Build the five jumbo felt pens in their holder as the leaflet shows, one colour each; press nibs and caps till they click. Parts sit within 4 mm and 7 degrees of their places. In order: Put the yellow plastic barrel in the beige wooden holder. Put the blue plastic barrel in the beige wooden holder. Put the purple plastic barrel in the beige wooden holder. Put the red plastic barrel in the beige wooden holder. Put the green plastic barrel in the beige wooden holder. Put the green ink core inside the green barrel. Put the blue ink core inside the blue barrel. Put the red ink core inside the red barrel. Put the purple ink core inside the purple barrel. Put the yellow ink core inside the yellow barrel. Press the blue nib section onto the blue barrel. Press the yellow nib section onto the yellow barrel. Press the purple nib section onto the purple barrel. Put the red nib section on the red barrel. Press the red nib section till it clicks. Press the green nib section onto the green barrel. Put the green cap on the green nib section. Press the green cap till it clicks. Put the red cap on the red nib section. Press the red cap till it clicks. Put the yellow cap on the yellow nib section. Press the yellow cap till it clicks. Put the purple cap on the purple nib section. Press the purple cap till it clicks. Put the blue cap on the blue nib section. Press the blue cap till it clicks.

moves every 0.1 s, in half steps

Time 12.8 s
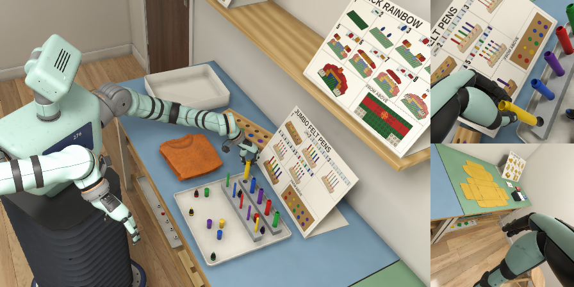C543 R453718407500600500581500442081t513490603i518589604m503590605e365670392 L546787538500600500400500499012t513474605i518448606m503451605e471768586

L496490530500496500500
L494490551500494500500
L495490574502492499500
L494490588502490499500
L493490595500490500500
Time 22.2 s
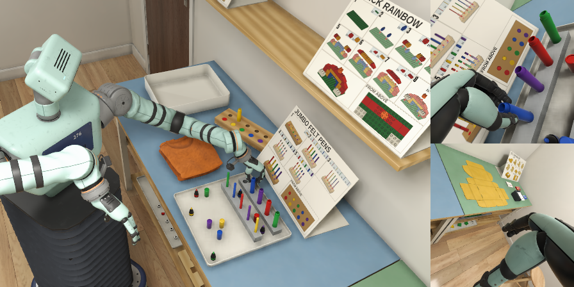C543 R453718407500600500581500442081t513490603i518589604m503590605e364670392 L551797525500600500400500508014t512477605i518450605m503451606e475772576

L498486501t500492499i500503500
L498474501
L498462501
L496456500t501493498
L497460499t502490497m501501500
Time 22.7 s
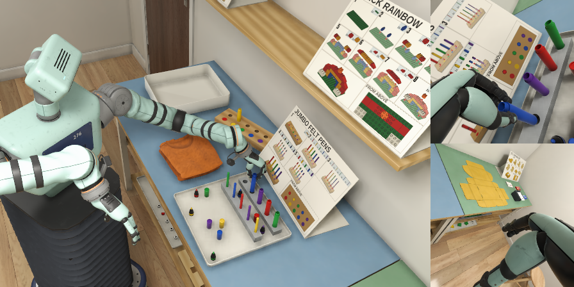C543 R453718407500600500581500442081t513490603i518589604m503590605e364670392 L551791525500600500400500508012t512475605i518450606m503451605e477769576

L497470499t502489497
L497482499t502489497
L498492501m500503499
Lm500505498
hold
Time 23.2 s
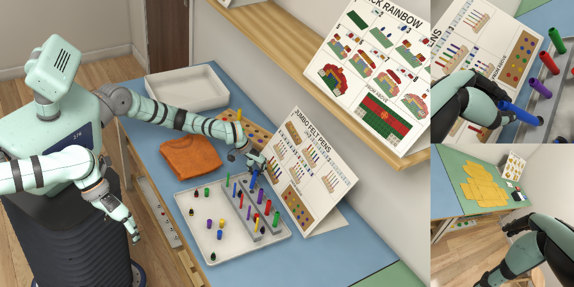C543 R453718407500600500581500442081t513490603i518589604m503590605e364670392 L551787525500600500400500508011t512473605i518448607m504450606e478768576

L497496502
L497492515500498500500
L497490531500496500500
L495490557500494500500
L494488584500492500500
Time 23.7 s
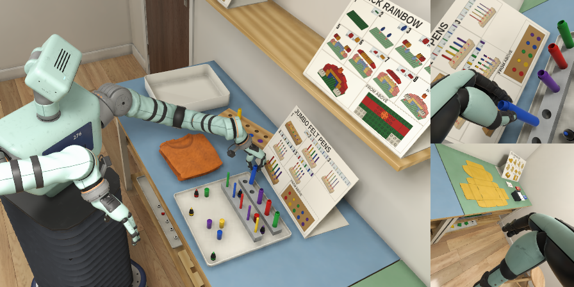C543 R453718407500600500581500442081t513490603i518589604m503590605e364670392 L551786532500600500400500505011t513473605i518448607m504450606e476767581

L495488599500490500500e470494549
L498488604500488500500
L501488605502486499500
L504488605503486501500
L508488605501486502500
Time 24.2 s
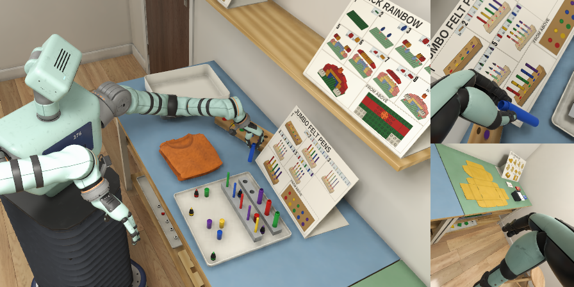C543 R453718407500600500581500442081t513490603i518589604m503590605e365670392 L551784558500600500400500495011t513473605i518448607m504450606e467764594

L510488604502488499500
L514488604502488499500
L516488603502486499500
L520488601502486499500
L524488601502488499500
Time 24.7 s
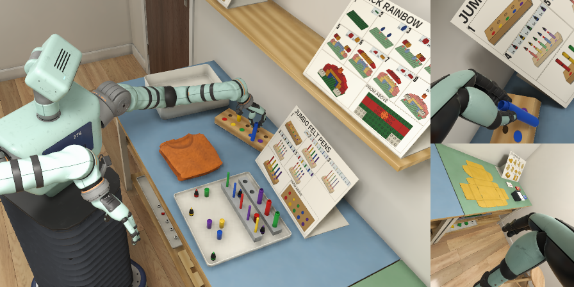C543 R453718407500600500581500442081t513490603i518589604m503590605e365670392 L557781590500600499402500481011t513473605i518448607m504450606e464759601

L526490596502488499500
L523496583502488499500
L516506558502492499500
L507514533
L502510515
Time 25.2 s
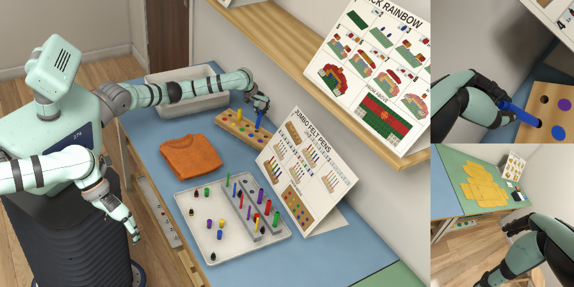C543 R453718407500600500581500442081t513490603i518589604m503590605e364670392 L562783610499600499404499474011t513473605i518448607m504450606e468754601

hold
hold
hold
hold
L495500498502500495500
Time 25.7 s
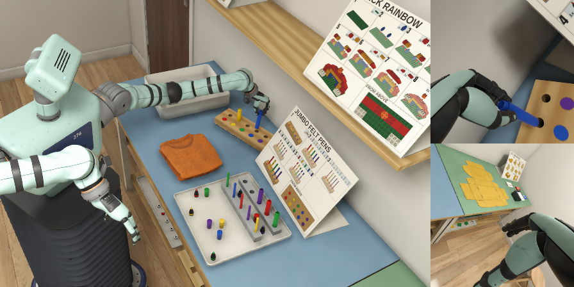C543 R453718407500600500581500442081t513490603i518589604m503590605e364670392 L563783611500600500404500474011t513473605i518448607m504450606e468754600

L492506498501500490500
L489508497500500488500
L489508497500500488500
L490510499500500491500
L493512499
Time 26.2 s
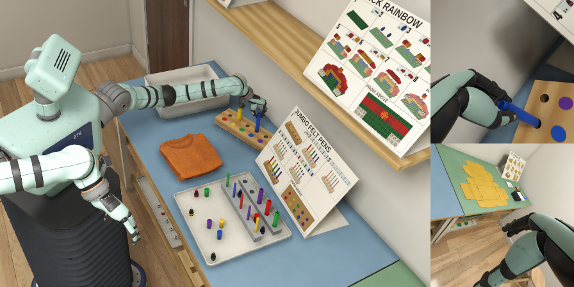C543 R453718407500600500581500442081t513490603i518589604m503590605e364670392 L561787610510600501404509474011t513473605i518448607m504450606e462759602

L497512499
L497510499
L497504499
hold
hold
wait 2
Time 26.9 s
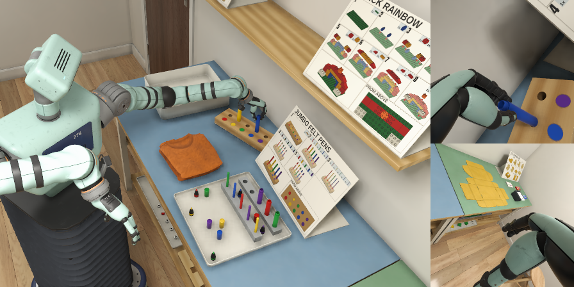C543 R453718407500600500581500442081t513490603i518589604m503590605e365670392 L561789610510600501404509474011t513473605i518448607m504450606e462761602

L497506499
L497518499
L497522499
L497520499
L497510499
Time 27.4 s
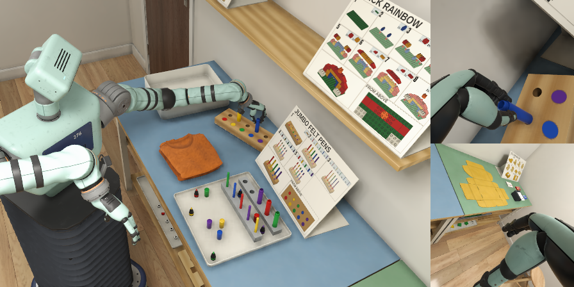C543 R453718407500600500581500442081t513490603i518589604m503590605e365670392 L561795610510600501404509474011t513473605i518448607m504450606e461763601

hold
hold
hold
Lt500499500i500503500m500501500
L498496501t500499500i500501500m500501500
Lt500501500i500499500m500499500
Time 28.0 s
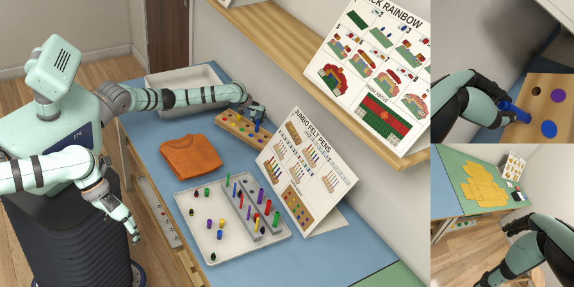C543 R453718407500600500581500442081t513490603i518589604m503590605e365670392 L561795610510600501404509474013t513474605i518448607m504450606e461763600

L497492499t500501500i500498500m500498500
L496478500t500502499i500497499m500497499
L495462496t500502500i500497500m500497500
L497450479t500507500i500492499m500492500
L496446456501502502500t500507500i500492499m500492500
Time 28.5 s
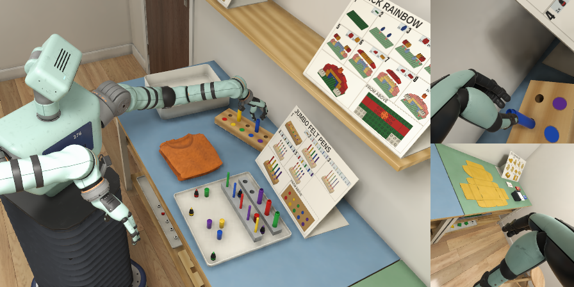C543 R453718407500600500581500442081t513490603i518589604m503590605e365670392 L561787607510600501404509474023t512479605i518442606m504443606e462761602

L495464429501506502500e512504489
L494486407499510503500i499498499
L496496397500512504500
L495498395500512504500
L495498395499512503500
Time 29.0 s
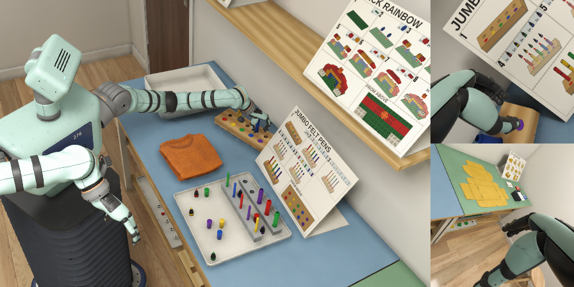C543 R453718407500600500581500442081t513490603i518589604m503590605e365670392 L560785580507600501402507483031t512482605i517439605m504439606e465763597

L495498395499512503500
L493498396497512504500
L492498395497512504500
L494498394499510503500
L495496395499510503500
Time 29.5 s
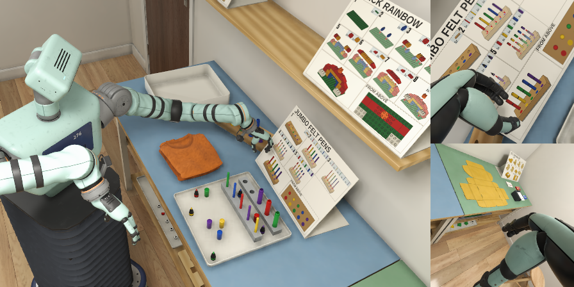C543 R453718407500600500581500442081t513490603i518589604m503590605e365670392 L559785551504600501400504493031t512482605i517439605m504439606e472766587

L495496395499512503500
L495496395499512503500
L495498395499512503500
L494498398499510503500
L494500407499510503500
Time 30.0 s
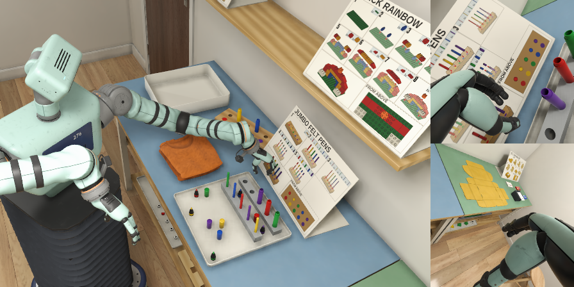C543 R453718407500600500581500442081t513490603i518589604m503590605e365670392 L558786522501600501400501504031t512482605i517439605m504439606e481768571

L494504423498510501500
L496512447498506501500
L497518470
L497510486
L496500497
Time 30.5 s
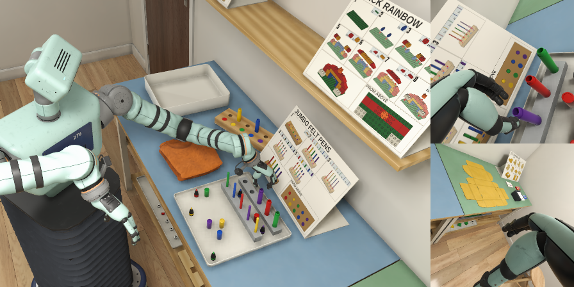C543 R453718407500600500581500442081t513490603i518589604m503590605e364670392 L558789511500600500400500507031t512482605i517439605m504439606e483769562

hold
hold
L498512501
L498528501
L498532501
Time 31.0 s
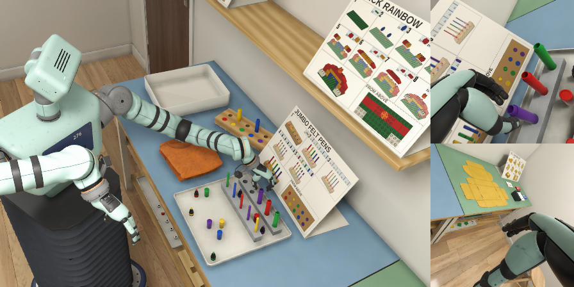C543 R453718407500600500581500442081t513490603i518589604m503590605e364670392 L558794511500600500400500507031t512482605i517439605m504439606e482770562

L498530501
L498516501
hold
L496496500
hold
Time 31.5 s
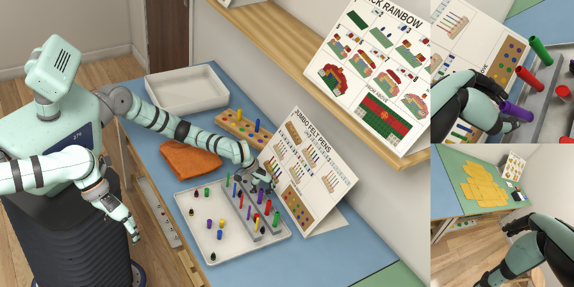C543 R453718407500600500581500442081t513490603i518589604m503590605e364670392 L557798512500600500400500507031t512482605i517439605m504439606e481771563

L498496501t501494500i501503501m500504500
Lt501495501m499503501
Lt501495500
Lt501494500i500503501m500503501
Lt501494499i500503500m500504500
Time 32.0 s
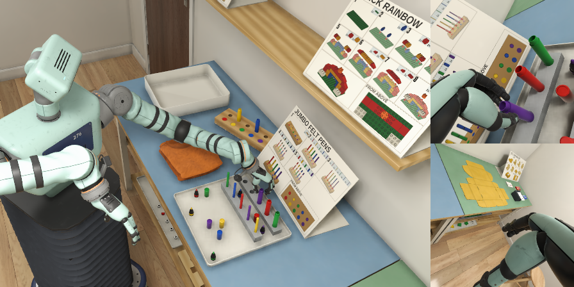C543 R453718407500600500581500442081t513490603i518589604m503590605e364670392 L558798512500600500400500507021t513476605i518442606m503443607e481771563

Li500503500
Lt500497500i500504500m500505499
Li500503500m500505499
Lt500498500i500504500
Lt500497499i500505499m500503499
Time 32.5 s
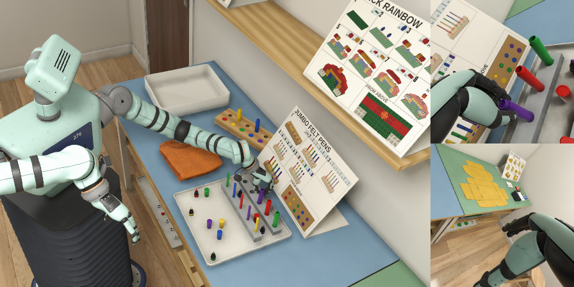C543 R453718407500600500581500442081t513490603i518589604m503590605e364670392 L558797512500600500400500507013t514473605i518446607m503449606e481771563

Lt500495499
hold
Lt499494498
L497494499m501503499
L497486499
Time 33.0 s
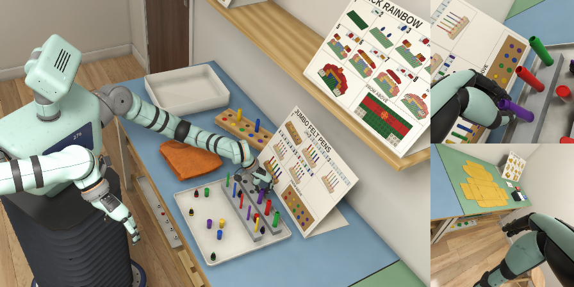C543 R453718407500600500581500442081t513490603i518589604m503590605e364670392 L557797512500600500400500507011t512472604i519446606m504450605e481771563

L498476501
L498462501
L497456499
L497462499
L497470499
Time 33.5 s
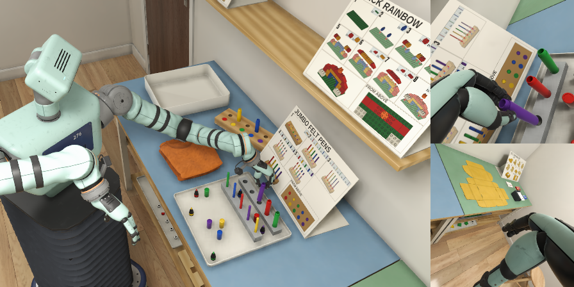C543 R453718407500600500581500442081t513490603i518589604m503590605e364670392 L558789511500600500400500507011t512472604i519446606m504451605e483769562

L498482501
L497492502
hold
hold
L492494514
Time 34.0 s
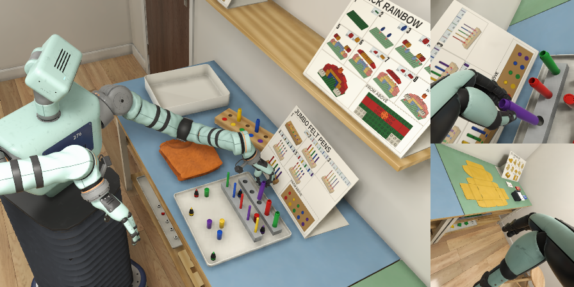C543 R453718407500600500581500442081t513490603i518589604m503590605e364670392 L557787512500600500400500507011t513472604i519446606m504451605e483769562

L485490531500498500500
L478488556500494500500
L469490577500492500500
L466490592500490500500
L468490600500490500500
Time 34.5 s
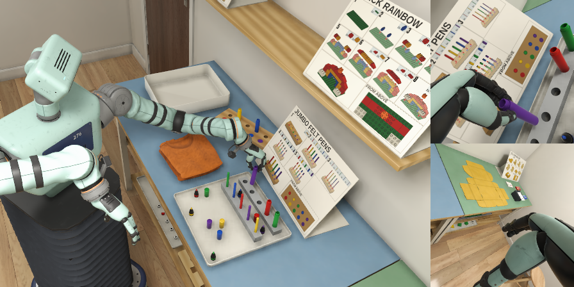C543 R453718407500600500581500442081t513490603i518589604m503590605e364670392 L550785531500600499400500501011t513472604i519446606m504451605e477770575

L475490603501490502500
L483490605501488502500
L495490606501488502500
L503488604502488499500
L512488603502488499500
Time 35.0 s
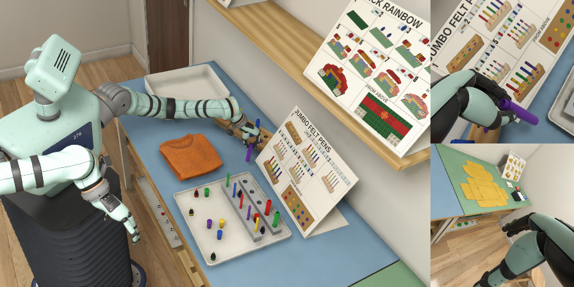C543 R453718407500600500581500442081t513490603i518589604m503590605e365670392 L549783561500600499400500490011t513472604i519446606m504451605e466768592

L522488602501488502500e491486521
L532490599501488502500
L541490594502488499500
L549488589502488499500
L555488586502488499500
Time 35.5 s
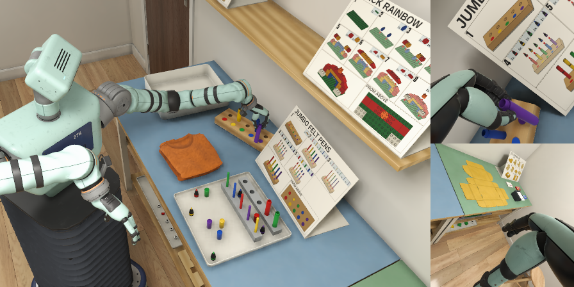C543 R453718407500600500581500442081t513490603i518589604m503590605e365670392 L559781585499600499402499480011t513472604i519446606m504451605e468761596

L555492579503488498500
L551496568503490496500
L537506546501494497500
L520514528
L509508511
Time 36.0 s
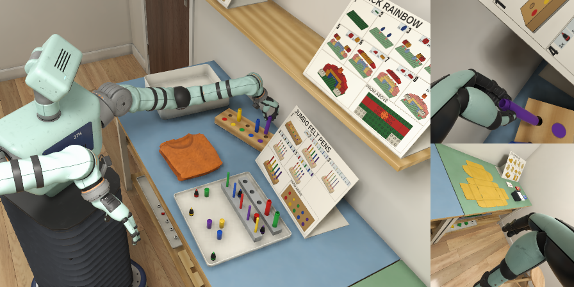C543 R453718407500600500581500442081t513490603i518589604m503590605e364670392 L571783602499600499404499473011t513472604i519446606m504451605e477754592

hold
L497496499
L497496499502500499500
L497498499
L497508499
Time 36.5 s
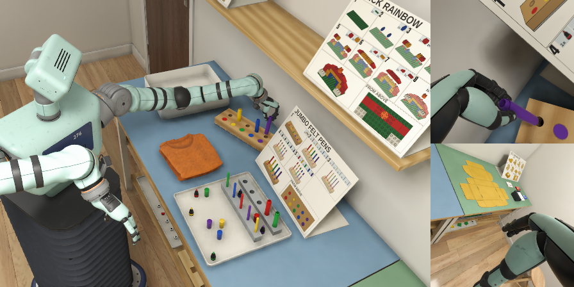C543 R453718407500600500581500442081t513490603i518589604m503590605e364670392 L572783602500600500404500473011t513472604i519446606m504451605e477754592

L497516499
L499516498
L497514499
L497510499
L497508499
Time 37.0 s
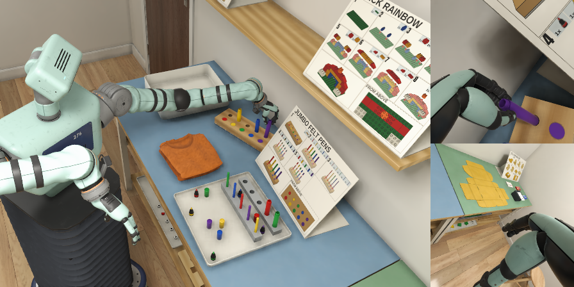C543 R453718407500600500581500442081t513490603i518589604m503590605e364670392 L572789602500600500404500473011t513472604i519446606m504451605e476755591

hold
hold
hold
hold
L493508499
L491518500
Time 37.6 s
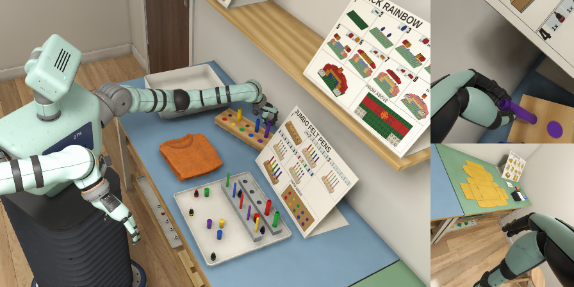C543 R453718407500600500581500442081t513490603i518589604m503590605e364670392 L571791602500600500404500473011t513472604i519446606m504451605e476756591

L489522501
L489520501
L493510499
hold
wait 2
Lt500499500i500502500m499500500
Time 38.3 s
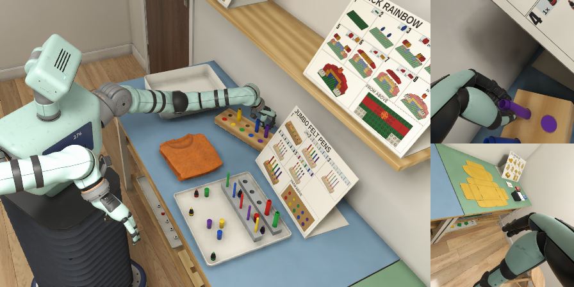C543 R453718407500600500581500442081t513490603i518589604m503590605e364670392 L570795602500600500404500473011t512472604i519446606m504451605e474759591

Lt500501500i500501500m500501500
Li500499500m500499500
L497492499t500501500i500498500m501498500
L497478499t500502500i500497500m500497500
L495462496t500503500i500497500m500496500
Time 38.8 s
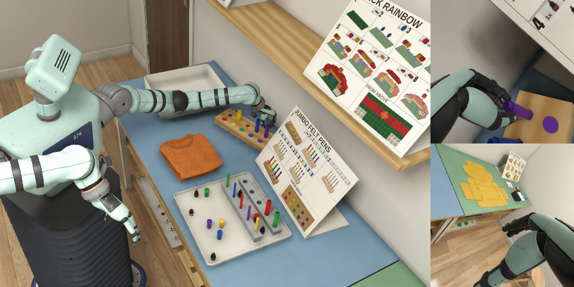C543 R453718407500600500581500442081t513490603i518589604m503590605e364670392 L570794602500600500404500473015t512474605i519444607m504449605e474758592

L486450483500502500500t500508500i500493499m500491500
L475444463500504500500i499494499m500491500
L462462439500508500500i499496499
L450486418500510500500
L448498410498512501500i500501500
